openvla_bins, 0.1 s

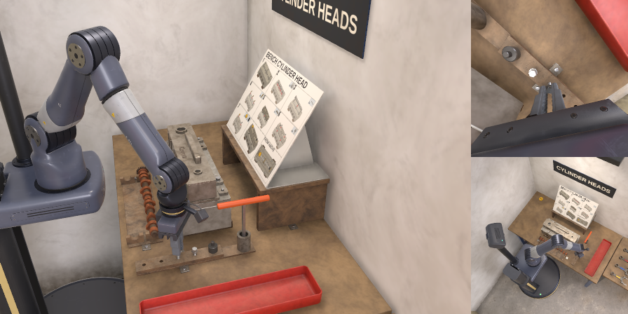R -151 238 1142, 1 87 49, -24 48 -84, 11. Base. Camera 793, -1 -87 -49

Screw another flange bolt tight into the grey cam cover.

128 114 121 128 128 128 1 128 128 128
